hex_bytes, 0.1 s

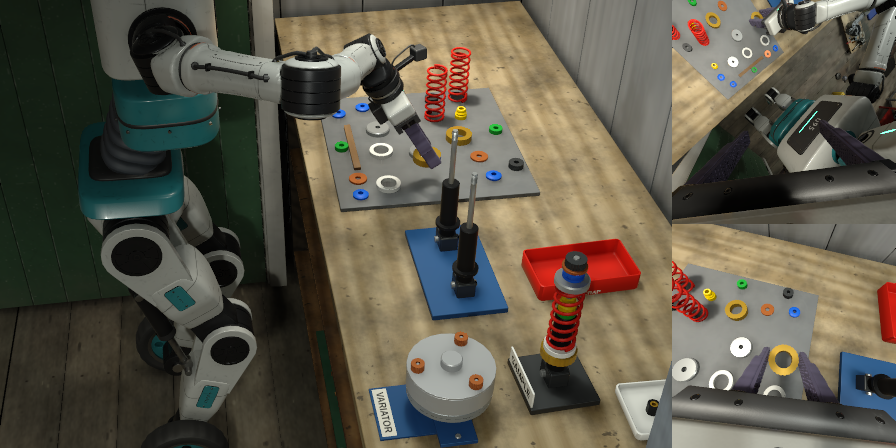R 169 1041 1536, 49 87 12, 23 0 -97, 53. L -125 658 1784, -22 91 -36, -36 -42 -83, 128. Base. Camera 1124, 0 62 78, 100 1 0

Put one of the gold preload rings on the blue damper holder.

8858937107C680286DA9F800800800800800800000800800800
